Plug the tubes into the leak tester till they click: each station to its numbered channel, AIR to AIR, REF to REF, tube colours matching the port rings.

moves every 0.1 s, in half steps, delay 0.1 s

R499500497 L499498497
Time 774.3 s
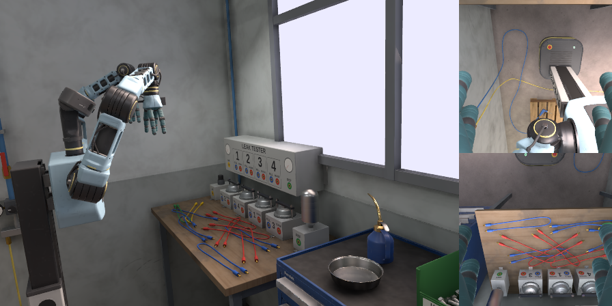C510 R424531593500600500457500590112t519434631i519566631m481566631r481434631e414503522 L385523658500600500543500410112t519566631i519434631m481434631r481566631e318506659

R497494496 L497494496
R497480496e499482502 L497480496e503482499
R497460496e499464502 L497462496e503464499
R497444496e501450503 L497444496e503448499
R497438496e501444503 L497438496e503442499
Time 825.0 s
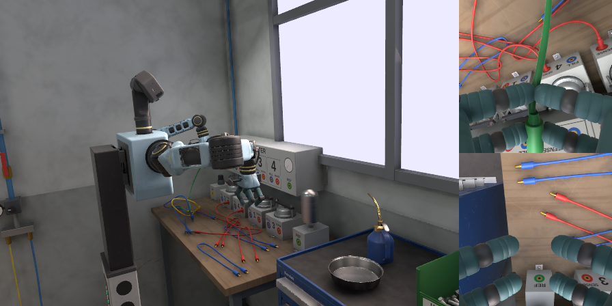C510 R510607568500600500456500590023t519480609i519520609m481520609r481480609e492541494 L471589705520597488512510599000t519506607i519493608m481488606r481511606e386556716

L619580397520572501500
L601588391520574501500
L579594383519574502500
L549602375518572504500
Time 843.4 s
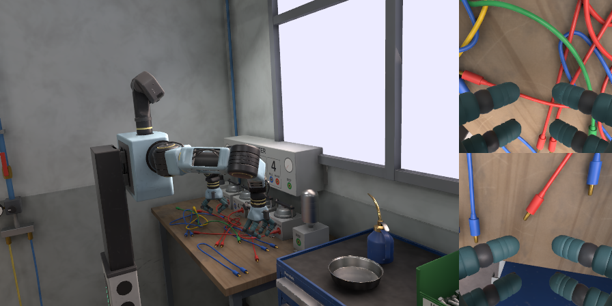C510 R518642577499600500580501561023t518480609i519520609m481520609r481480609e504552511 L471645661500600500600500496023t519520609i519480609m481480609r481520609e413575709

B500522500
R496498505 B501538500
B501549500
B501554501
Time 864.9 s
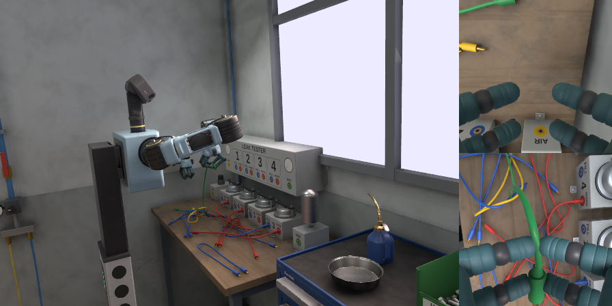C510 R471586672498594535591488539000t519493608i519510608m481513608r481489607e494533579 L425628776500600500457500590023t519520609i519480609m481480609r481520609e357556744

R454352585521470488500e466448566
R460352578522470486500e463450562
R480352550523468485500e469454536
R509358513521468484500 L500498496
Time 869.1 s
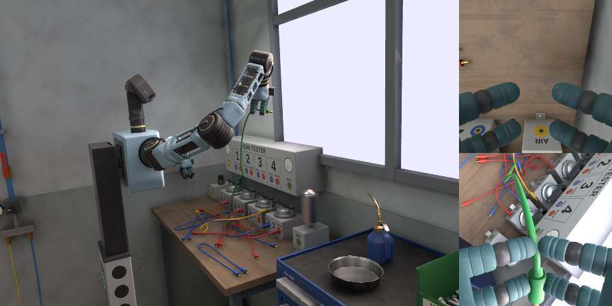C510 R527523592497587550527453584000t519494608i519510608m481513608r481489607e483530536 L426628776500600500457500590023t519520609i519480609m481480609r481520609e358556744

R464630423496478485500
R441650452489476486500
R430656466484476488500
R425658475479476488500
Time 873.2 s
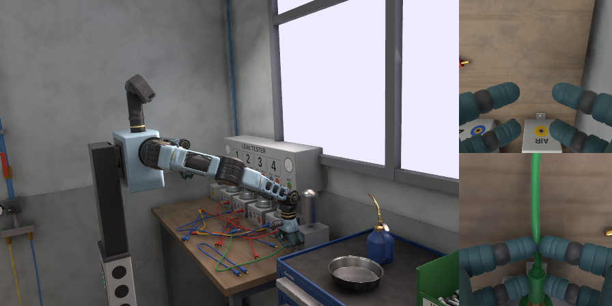C510 R549662589500600499453501588000t519494607i519510608m481512608r481489607e493569553 L425627776500600500457500590023t519520609i519480609m481480609r481520609e358556744

R520498510
R523498511
R522498510
R523496511
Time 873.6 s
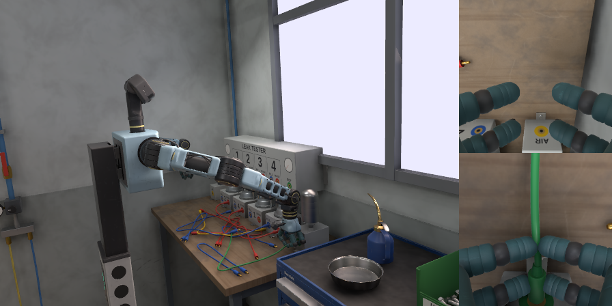C510 R551662590500600499453501588000t519494607i519510608m481513608r481489607e493570556 L425627776500600500457500590023t519520609i519480609m481480609r481520609e358556744

R525498512
hold
Rm500476473
hold
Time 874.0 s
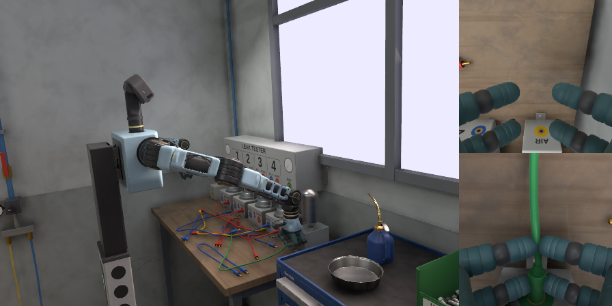C510 R552662591500600499453501588000t519494607i519510608m481513608r481489607e494571559 L425627776500600500457500590023t519520609i519480609m481480609r481520609e358556744

R517496506502502501500
hold
hold
hold
R504496502t500514486i500477475m500477476r500521478 L500514467499488502500
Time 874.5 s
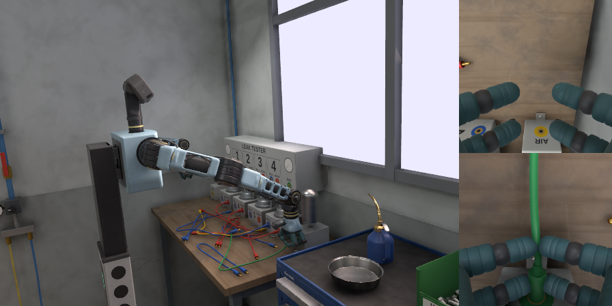C510 R552662591500600500453501588000t519494607i519510608m481513608r481489607e494571559 L425627776500600500457500590023t519520609i519480609m481480609r481520609e358556744

R495496497t500504494i500487488m500487488r500511490 L497526432499472502500
R491496496t500491500i500503498m500501498r500497499e500484482 L494534408499446502500
Rt500487502i500510501m500507501r500491502 L491534404500424500500
R493496497499500502500t500486503i500512502m500508501r500491502 L486530409500408500500
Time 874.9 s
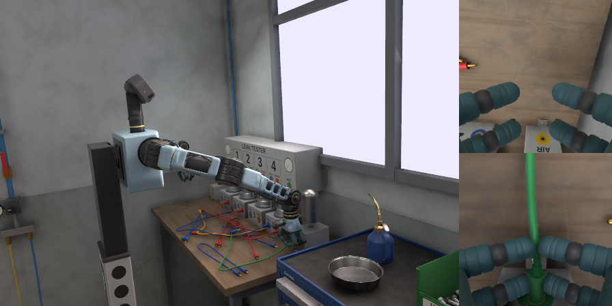C510 R552662591500600500453500588001t519492606i519509607m481513608r481488607e494570556 L425630769500600500446500584023t519520609i519480609m481480609r481520609e355555743

R491494496i500510502m500507502r500492502 L485526417500400500500
R488488492t500497501i500504501m500503501r500497501 L484526419500396500500
R483478489t500501500i500501500 L488524421500396500500
R471458486i500499500m500499500r500501500 L487528416500396500500
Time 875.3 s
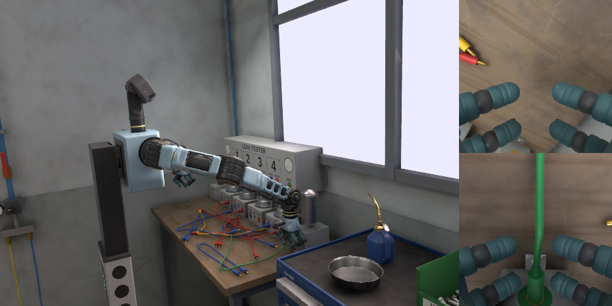C510 R551661591500600500453500588026t519479609i519521609m481521609r481479609e494568555 L423635755499600501412499547023t519520609i519480609m481480609r481520609e352553742

R456438481t500501500 L489528412498400499500
R427428471 L486532404498418499500
R399430465500502500500 L485530406498440499500
R374444457501504503500 L488522428500464500500
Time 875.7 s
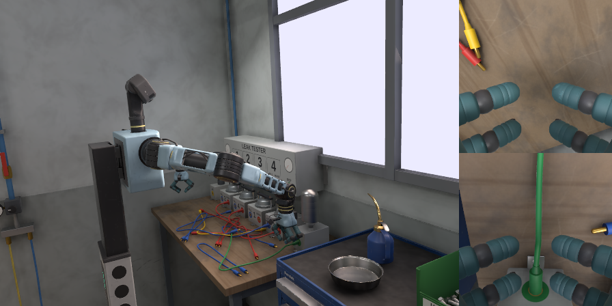C510 R545653588500600499453501588023t519480609i519520609m481520609r481480609e492563546 L421640742499600500400499496023t519520609i519480609m481480609r481520609e351553742

R362456455501506503500 L492512456
R357466455501506503500
R361472457501506503500
R374476461 L498500499498500499500
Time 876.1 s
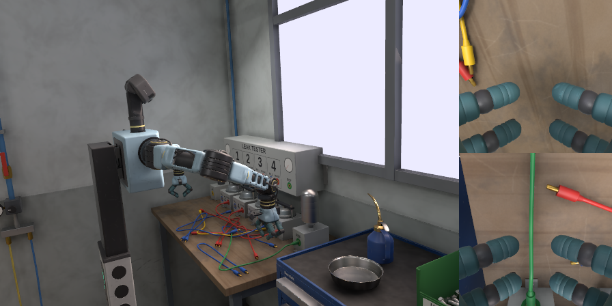C510 R526645581501600500455501590023t519480609i519520609m481520609r481480609e481557528 L420643733499600500402499481023t519520609i519480609m481480609r481520609e352554742

R393480468
R428486478
hold
R483498494
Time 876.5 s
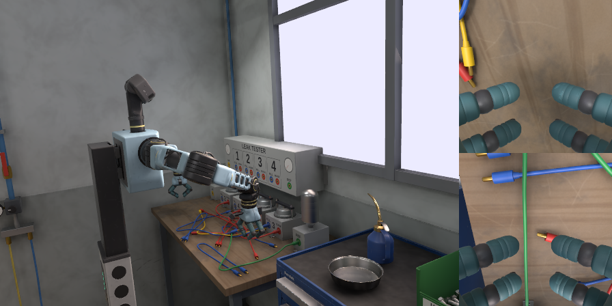C510 R509642576500600500457500590023t519480609i519520609m481520609r481480609e470556517 L420643733499600500402499481023t519520609i519480609m481480609r481520609e352554742

hold
R496500498
hold
hold
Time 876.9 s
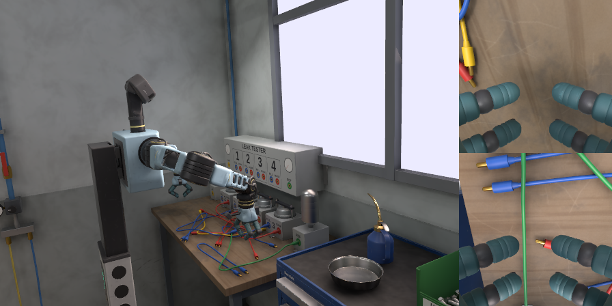C510 R507642575499600500457500590023t519480609i519520609m481520609r481480609e469556516 L420643733499600500402499481023t519520609i519480609m481480609r481520609e352554742

hold
R497500501
R498500504 L497500501
hold
R497498501 L497500501
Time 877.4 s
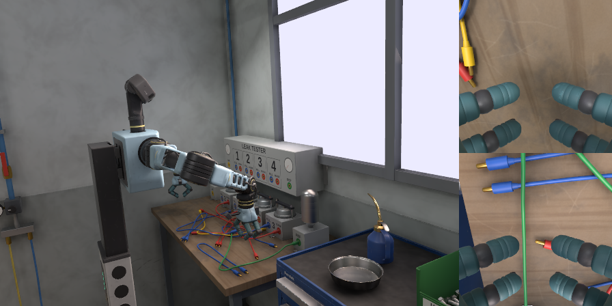C510 R507642575499600500457500590023t519480609i519520609m481520609r481480609e469556516 L420643733499600500402499481023t519520609i519480609m481480609r481520609e352554742

hold
hold
hold
B501500500
B508500500
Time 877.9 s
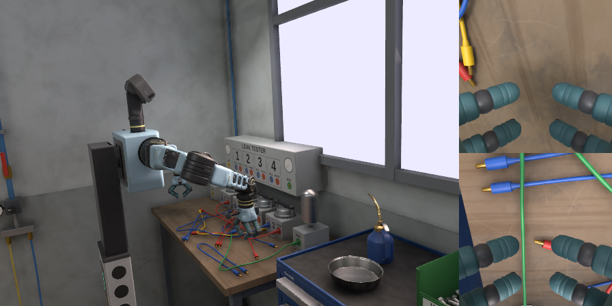C510 R506642576499600500457500590023t519480609i519520609m481520609r481480609e469556516 L420643733499600500402499481023t519520609i519480609m481480609r481520609e352554742

B522499500
B534499500
B540499501
B536499501
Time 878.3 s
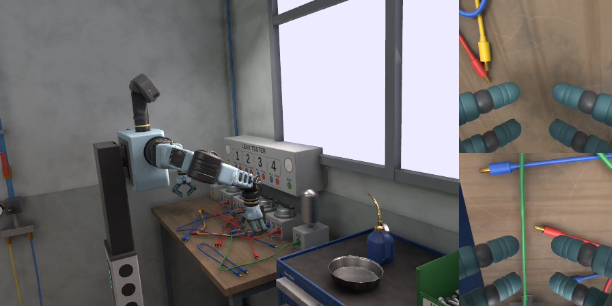C510 R515641579500600500457500590023t519480609i519520609m481520609r481480609e476556519 L428642737500600500402500481023t519520609i519480609m481480609r481520609e359554745

B525499500
hold
hold
hold
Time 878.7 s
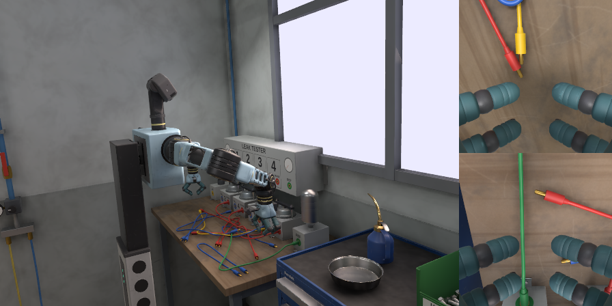C510 R525642584499600500457500590023t519480609i519520609m481520609r481480609e486556524 L438643741499600499402499481023t519520609i519480609m481480609r481520609e368554749

hold
hold
hold
hold
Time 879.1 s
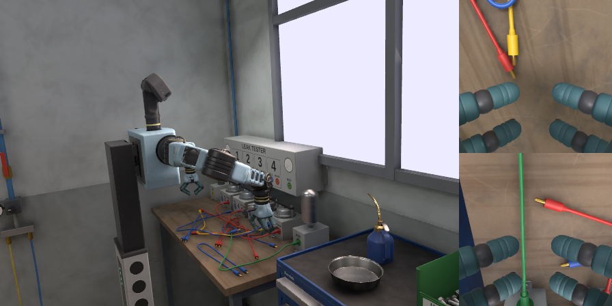C510 R523642583499600500457500590023t519480609i519520609m481520609r481480609e486556524 L436643741499600500402499481023t519520609i519480609m481480609r481520609e368554749

hold
hold
hold
R500500500
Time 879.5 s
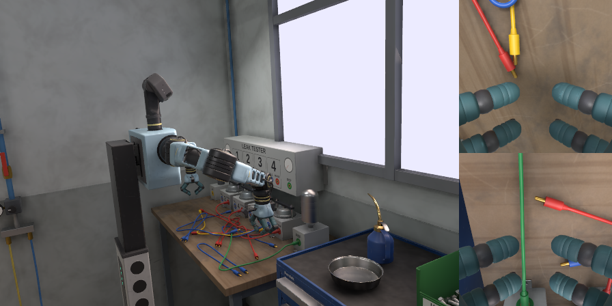C510 R523642583499600500457500590023t519480609i519520609m481520609r481480609e486556524 L436643741499600500402499481023t519520609i519480609m481480609r481520609e368554749

hold
hold
L519522480
L536544462
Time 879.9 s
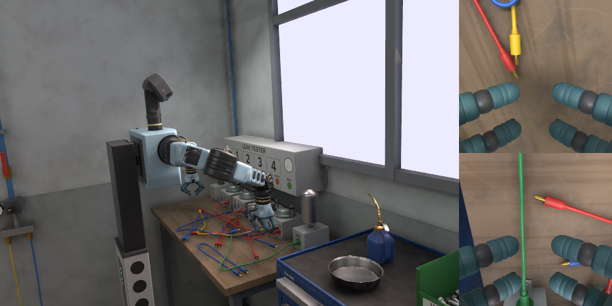C510 R523642583499600500457500590023t519480609i519520609m481520609r481480609e486556524 L437643741499600500402499481023t519520609i519480609m481480609r481520609e368554749

L552562448501502498500
L554562448
L542546460
hold
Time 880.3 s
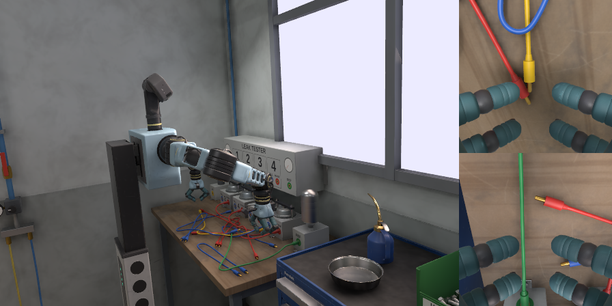C510 R523642583499600500457500590023t519480609i519520609m481520609r481480609e486556524 L444652734499600500402499481023t519520609i519480609m481480609r481520609e376563751

hold
hold
hold
L498500499
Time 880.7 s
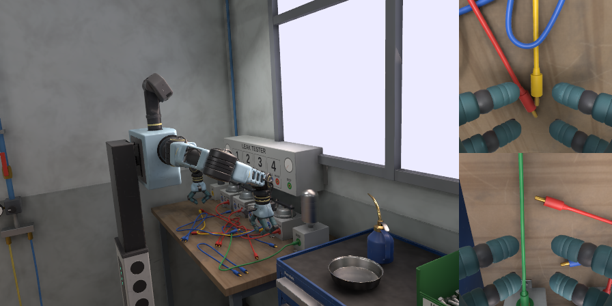C510 R523642583499600500457500590023t519480609i519520609m481520609r481480609e486556524 L446654732500600500402500481023t519520609i519480609m481480609r481520609e380566751

L498504499
L496522494502498501500
L495542487504496500500
L495560482506494501500
